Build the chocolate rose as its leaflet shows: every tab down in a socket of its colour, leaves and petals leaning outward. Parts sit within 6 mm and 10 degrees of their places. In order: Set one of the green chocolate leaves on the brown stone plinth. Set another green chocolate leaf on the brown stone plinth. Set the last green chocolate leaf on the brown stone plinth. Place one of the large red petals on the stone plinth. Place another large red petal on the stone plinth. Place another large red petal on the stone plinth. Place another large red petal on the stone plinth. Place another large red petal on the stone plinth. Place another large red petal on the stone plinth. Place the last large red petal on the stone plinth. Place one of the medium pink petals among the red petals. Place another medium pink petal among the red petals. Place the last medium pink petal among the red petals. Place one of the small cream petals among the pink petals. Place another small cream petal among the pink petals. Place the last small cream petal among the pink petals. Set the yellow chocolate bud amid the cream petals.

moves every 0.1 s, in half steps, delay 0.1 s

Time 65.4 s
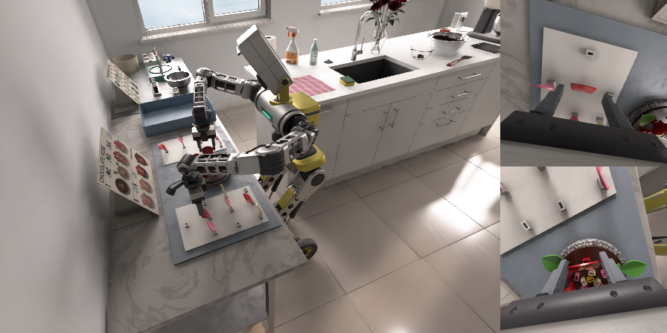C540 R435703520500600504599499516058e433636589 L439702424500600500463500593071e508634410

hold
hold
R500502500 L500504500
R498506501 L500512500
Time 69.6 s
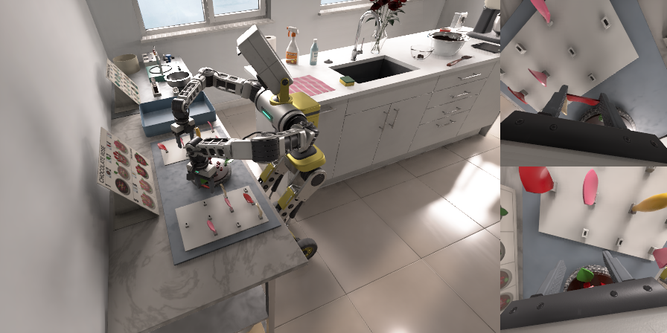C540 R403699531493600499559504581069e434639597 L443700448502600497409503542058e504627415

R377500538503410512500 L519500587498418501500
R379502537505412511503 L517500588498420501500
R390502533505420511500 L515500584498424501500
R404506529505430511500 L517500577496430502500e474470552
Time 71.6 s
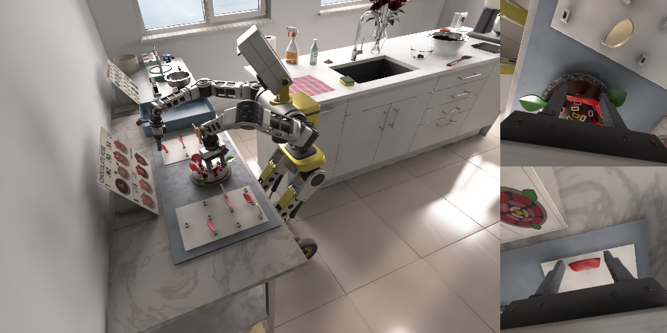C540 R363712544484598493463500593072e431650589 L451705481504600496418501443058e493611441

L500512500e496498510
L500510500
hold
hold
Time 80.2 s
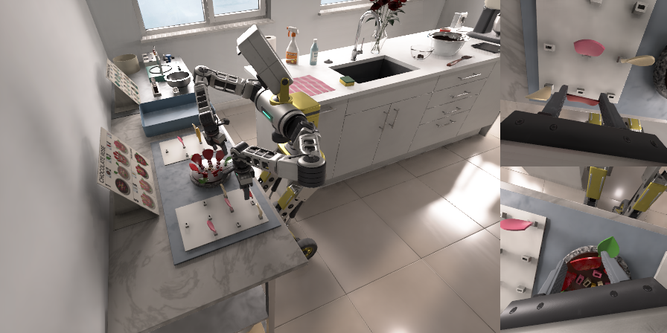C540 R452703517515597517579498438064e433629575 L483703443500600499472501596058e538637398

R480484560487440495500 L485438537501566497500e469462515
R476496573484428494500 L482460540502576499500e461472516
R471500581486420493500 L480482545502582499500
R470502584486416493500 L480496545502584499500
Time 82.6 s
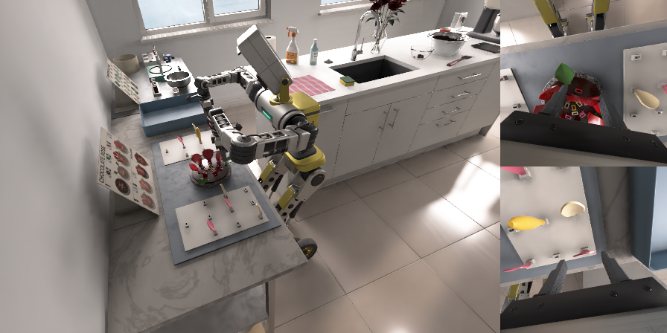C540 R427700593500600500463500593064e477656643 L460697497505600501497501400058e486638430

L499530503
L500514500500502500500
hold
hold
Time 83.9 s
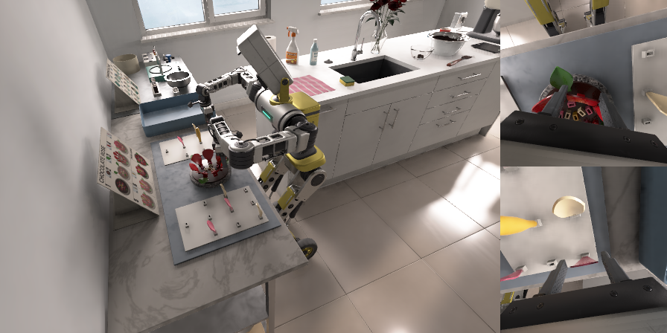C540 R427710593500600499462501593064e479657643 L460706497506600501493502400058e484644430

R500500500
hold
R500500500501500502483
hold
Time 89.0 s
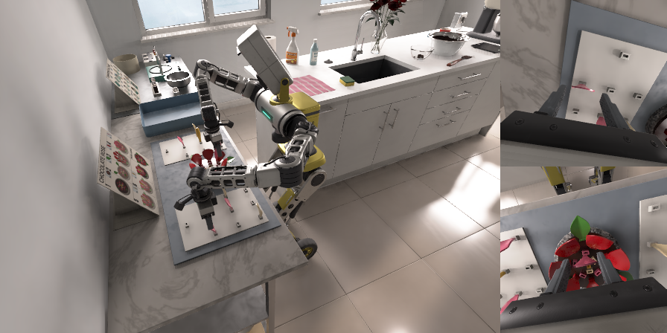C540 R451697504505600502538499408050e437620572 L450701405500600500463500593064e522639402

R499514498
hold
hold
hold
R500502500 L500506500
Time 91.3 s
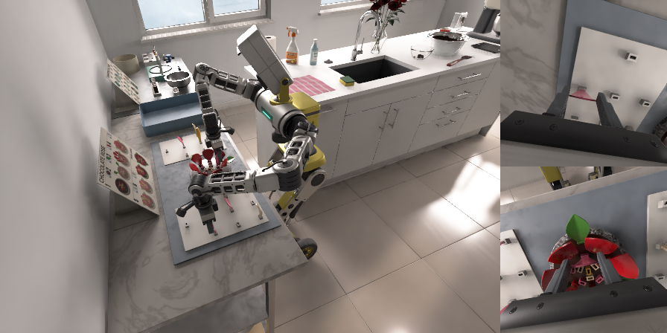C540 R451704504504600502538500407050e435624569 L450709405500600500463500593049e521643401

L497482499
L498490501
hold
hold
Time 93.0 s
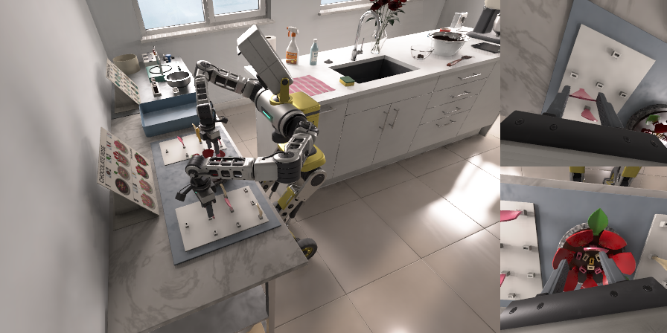C540 R444696510504600501569498427058e435624579 L449693414501600500445501583049e520635403

R440500549496414502500e501520556 L496468590499442498500
R440500549496412502500e504522550 L496486595499438498500
R440502549497412499503e503524549 L496496595498436501500e468472526
R440500549498412501500 L497498597498436501500e465470532
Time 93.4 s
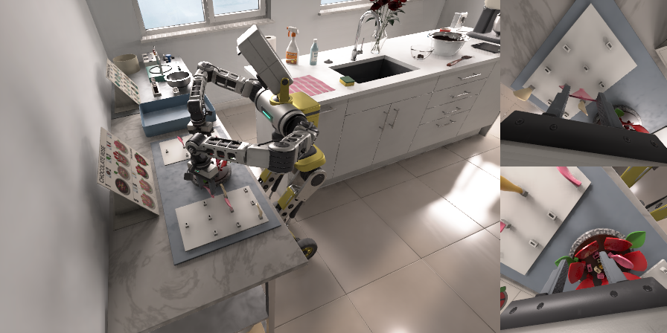C540 R431696520503600501598497482059e435629591 L449686433501600498415502553049e515629408

R440500549498412501500 L497498597498436501500e461472536
R442502548498410501500 L495502597500438500500e458476539
R439500547496410502500 L495500597501438502500e457474544
R440500549498412501500 L496500595499436503500e458474550
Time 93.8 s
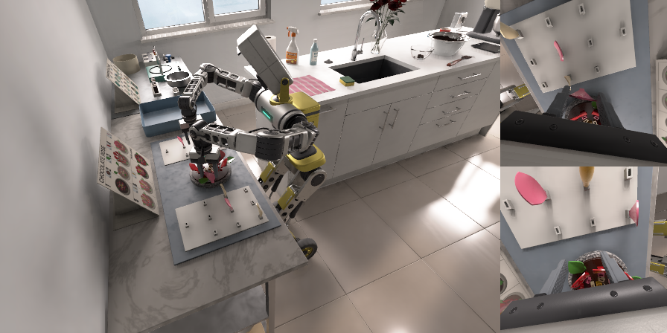C540 R418696531502600501589497546062e436634600 L448686454502600497400502509049e507623415

R440500549498412501500 L495502593499438503500e458476554
R440500549498412501500 L496506590498440501500
R442500548499412503500 L497512581498446501500
R443500545499414503500 L497524571498456501500e474466567
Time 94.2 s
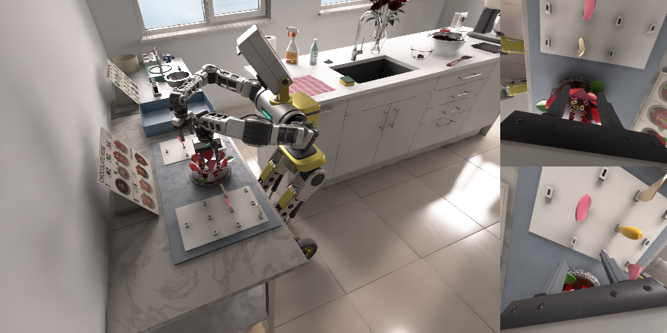C540 R405696542502600500543499590062e438638605 L447686474502600496407501464049e497618427

R446500542499420503500 L500534556500464500500e490432595
R451502540500428500500 L498542542501472502500e497428603
R460508534500440500500 L497542525499482503500e497456581
R471518523501456502500 L498538510499490503500e495484550
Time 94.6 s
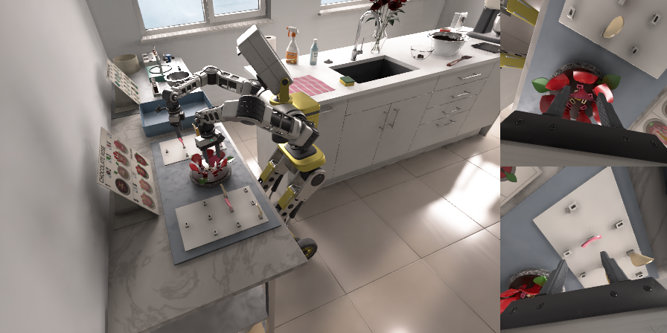C540 R394696551501600500485500599062e439640608 L447693487503600496420500440049e494607446

R482526514501472502500 L500528504e495498524
R492524506501486502500 L501514502e496500510
R498518501 L500506500
R500510500 L500502500
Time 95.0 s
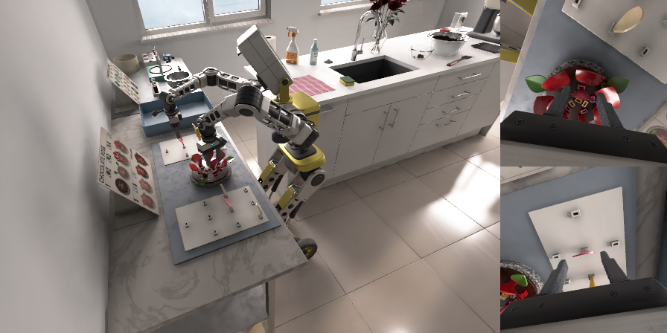C540 R390701555500600500463500593062e438643608 L447700489502600496423499436049e493605453

R500504500
hold
hold
R500506500 L500502500
R500514500 L500506500502498499500
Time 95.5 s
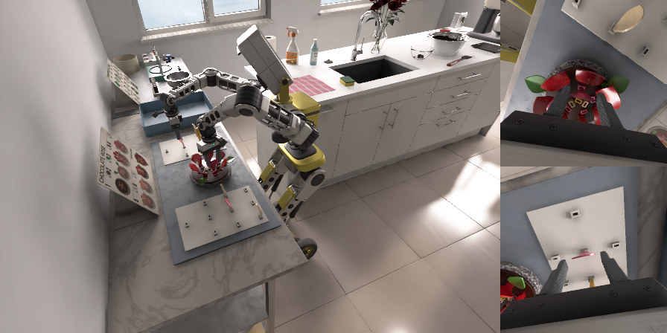C540 R390702555500600500463500593062e438643608 L447700489502600496423499436049e493605453

R500528500 L500510500
R500536500 L500510500500500500500
R500532500 L500512500
R500520500 L500514500e496502510
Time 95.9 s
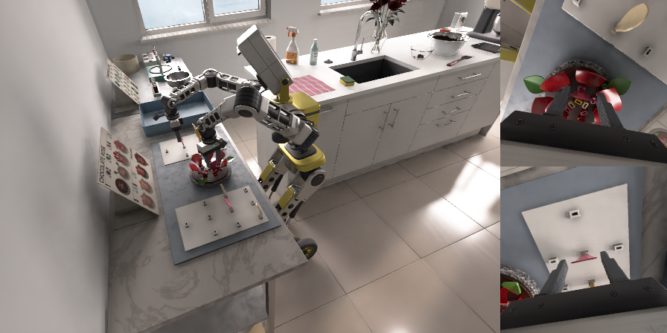C540 R390707555500600500463500593062e438645608 L447702489502600496423499436049e492606453

R499510498 L500514500
L501510502
R500500500
hold
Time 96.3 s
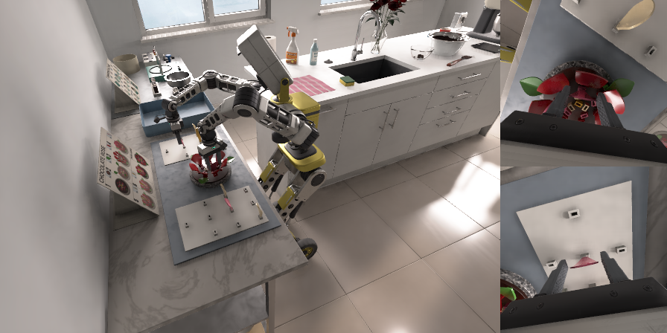C540 R389710555500600500463500593062e438646608 L447704489502600496423499436049e491606455

R500500500500500500485
hold
hold
hold
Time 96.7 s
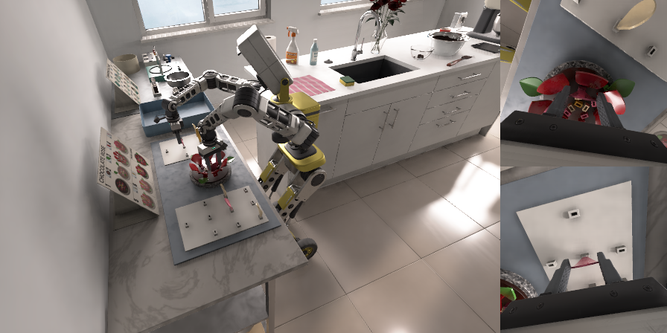C540 R389710555500600500463500593050e438646608 L447704489502600496423499436049e491606455

R500498500
R500494500497500499495
R500488500
R500482500500500500500
R499478498
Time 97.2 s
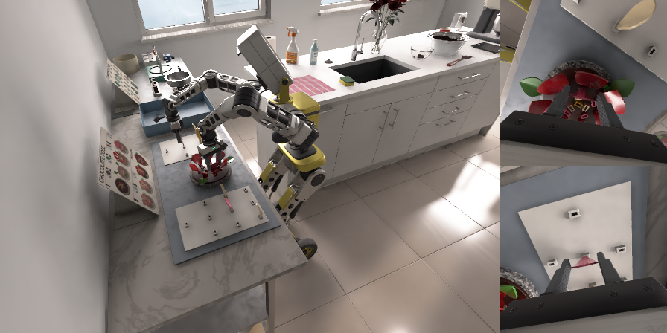C540 R389709555500600499463501593050e438646608 L447704489502600496423499436049e491606455

R499484498
R500490500
hold
hold
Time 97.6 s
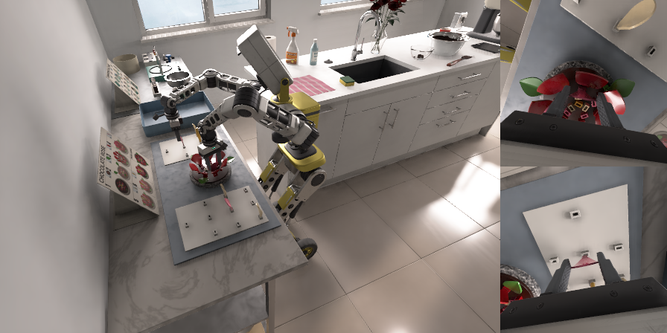C540 R389705555500600500463500593050e438645608 L447704489502600496423499436049e491606455

hold
L500500500500500500510
L500500500500500500506
hold
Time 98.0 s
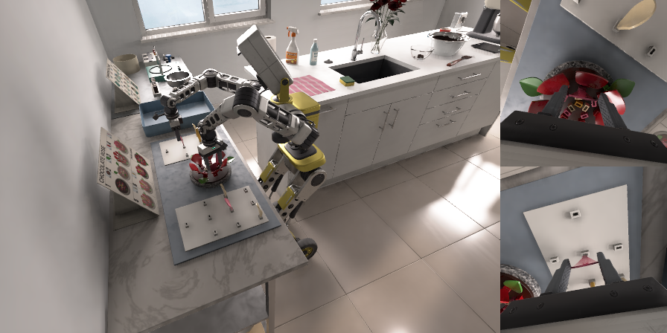C540 R389705555500600500463500593050e438645608 L447704489502600496423499436059e491606455

hold
R502494499500502500500 L499494498
R505486496500506500500 L501484497500502500500
R512468488500514500500e501482497 L502474490500508500500
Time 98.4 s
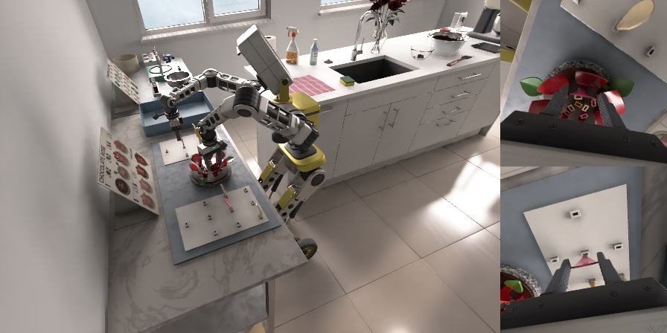C540 R390705555500600500463500593050e438645608 L447704489502600496423499436055e491606454

R522446480500524500500e503470497 L507468480502520499500
R535432470502538499500 L511474465502536499503
R547432461502552499500 L518488449501550497500
R556448453502562499500 L521496435501564497500
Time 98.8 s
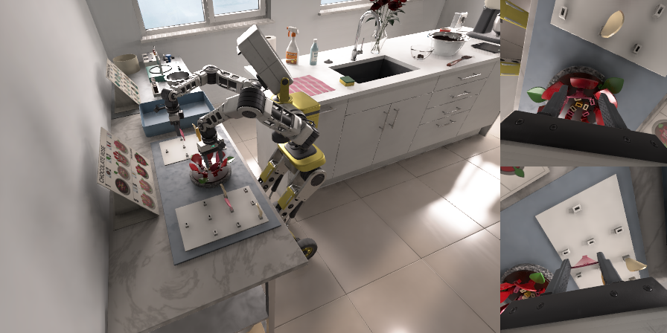C540 R395693549500600500486500599050e439639607 L449698483502600497412500452058e495604448

R562470446502568499500 L525500425504574498500e536526409
R565486443502572499500 L527500419504580498504e542548392
R567496442503576501500 L528502417502584499500e549554398
R567500442503576501500 L528500415502584499500e554542417
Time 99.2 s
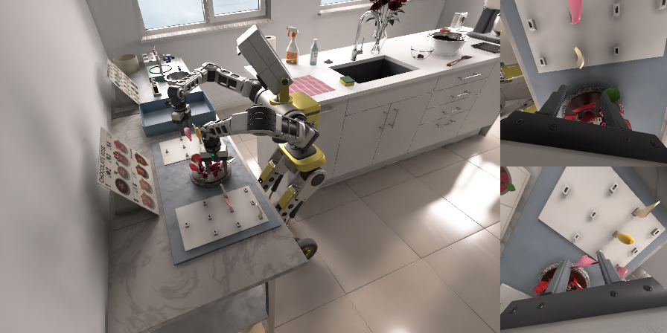C540 R409687538500600502536498593050e438634603 L454698467501600498400501506062e502610429

R567500442503576501500 L528500417502584499500e558538431
R567500442501576502500 L527500419502582499500e560550432
R565500443501576502500 L527502419502582499500
R564504445501572502500e497474451 L527500424500576500500
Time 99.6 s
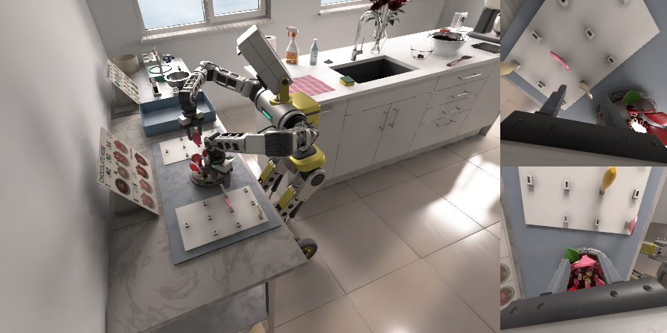C540 R423687525500600504580498560050e436630595 L460698449500600500422500563062e515620412

R560510451503566501500e497478451 L523500434500566500500
R550522460503556501500e497486456 L516502450500552500500
R536538468500544500500e495498461 L510506466500534500500
R525548477500530500500 L505508481500520500500
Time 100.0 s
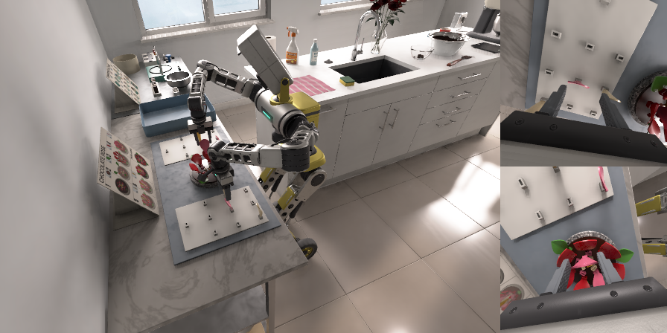C540 R435690515501600505598498519050e435625585 L464698436500600500457500590062e526627404

R514546488500518500500 L503510492
R507536495 L501508497
R504522498498502501500
R500510500 L500500500500500500500
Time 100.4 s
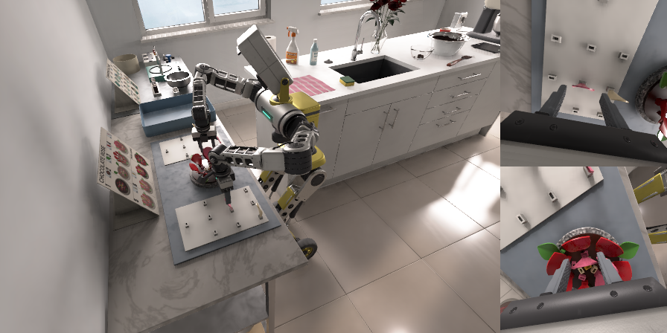C540 R438699512502600505600498507050e434627580 L464700434500600500463500593062e528628403

L501500502
hold
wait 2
R500502500 L500508500
R499504498502500499500 L500520500
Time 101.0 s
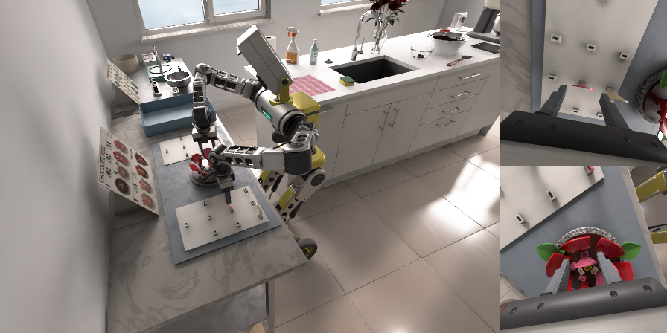C540 R438700512501600505600499507050e434628580 L465700434500600500463500593062e528628403

R499508498 L500536500e493522494
R500510500 L500546500e491532493
R500514500 L500540500e491526495
R500514500 L500524500498500501500e495514498
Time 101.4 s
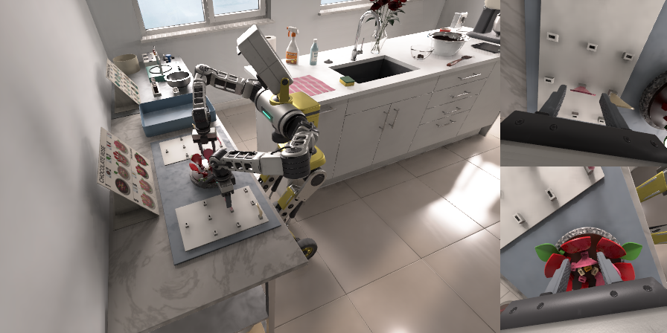C540 R437701512501600505600498507050e433629579 L465707434500600500463500593062e526632402

R500512500 L500510500
R500510500 L500504500500500500500
hold
hold
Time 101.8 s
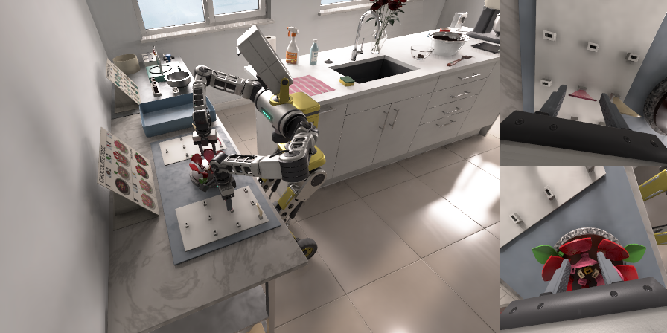C540 R437704512501600505600498507050e433630579 L465710434500600500463500593062e526634402

L500500500500500500484
hold
hold
hold
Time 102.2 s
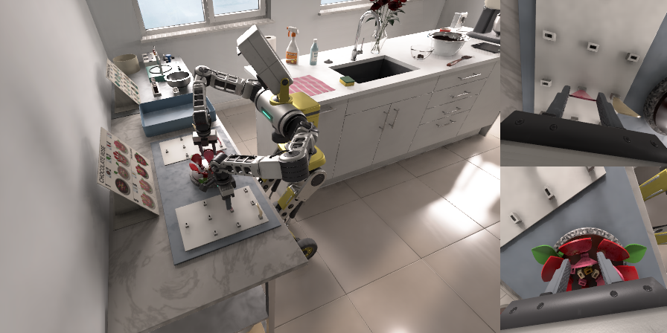C540 R437704512501600505600498507050e433630579 L464710434500600500463500593050e526634402

L500500500500500500496
L500494500
L500488500
L500482500
L500480500
L500482500
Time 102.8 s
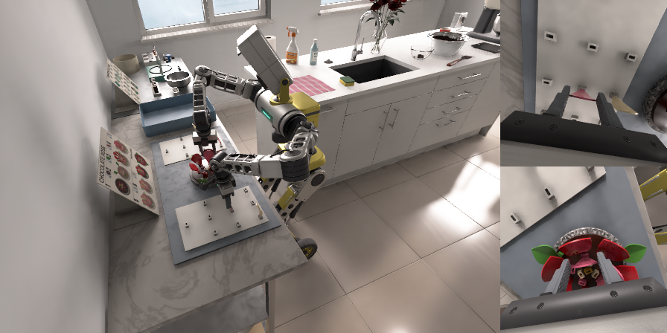C540 R437704512501600505600498507050e433630579 L464708434500600500463500593049e526634402

L499490498
L499496498
hold
hold
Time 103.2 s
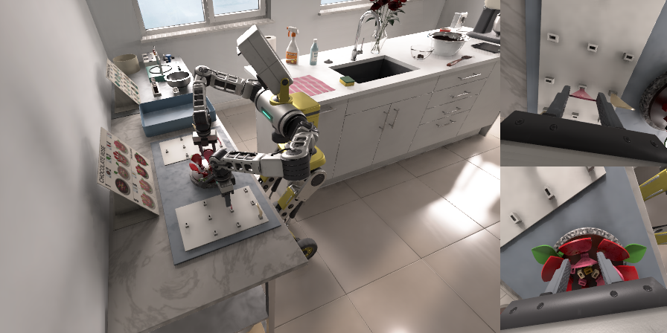C540 R437704512501600505600498507050e433630579 L464705434500600500463500593049e527633402

hold
R500500500500500500510
R500500500500500500506
hold
hold
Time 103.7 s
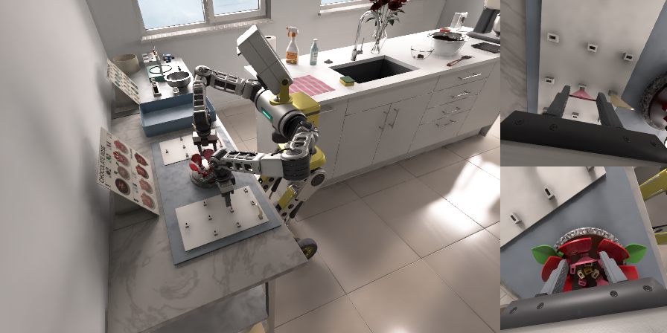C540 R437704512501600505600498507056e433630579 L464705434500600500463500593049e527633402

R499494503500498500500 L499496503
R500482506500492500500 L497486503
R502472516500480500500 L493468509500496500500
R503464529497466499500 L487448521500492500500
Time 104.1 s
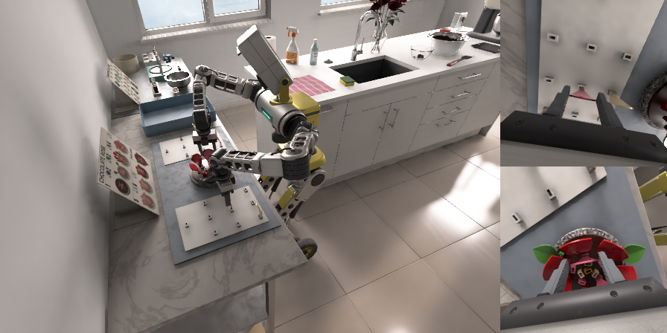C540 R437703512501600505600498508056e433630580 L464705434500600500463500593049e526633402

R504470542497448497503 L478432535498488501500e476462521
R507486553498430496500 L468426552498484501500e461452531
R507498560498420496503 L457438568498478501500e445454540
R507500564497414497500 L449458580499472503500e432462550
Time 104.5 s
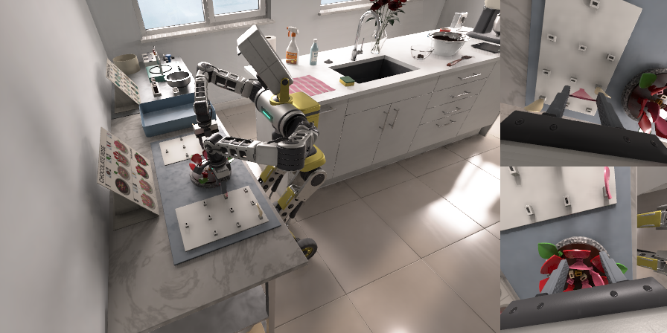C540 R439697521501600504589497545059e435629590 L460691442499600499455501589049e522625406

R508500566497412497500 L443478588499470503500e426470557
R509500568497412499500 L443492593499470503500e423478564
R508500566497412499500 L441500594501468502500e425484570
R508500566497412499500 L441502592502468504500
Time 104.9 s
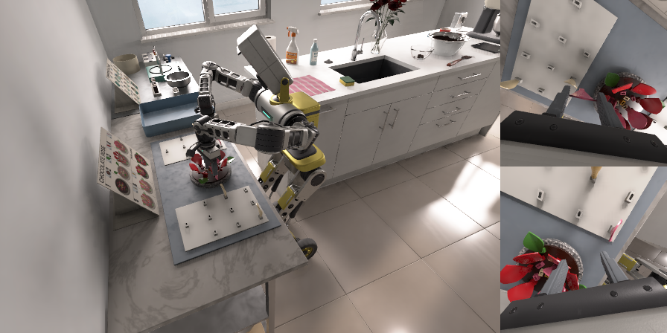C540 R441697535500600502544498590061e439634606 L448685460499600497437501577049e506618419

R506500562499416498503 L445508586500470504500
R508502555500424500500e536518556 L450518579499474503500
R506506545500440500500 L458532565499478503500
R504514531500458500500 L467548551501482502500
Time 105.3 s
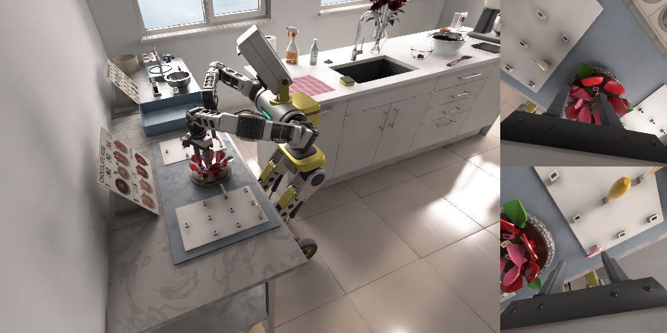C540 R442697549500600500484500599064e447639620 L437687479498600497421500561049e492618435

R503522518500474500500 L477554533501488502500
R501524508500488500500 L486548519501494502500e482516520
R501516502 L495534509
R500508500 L499520503
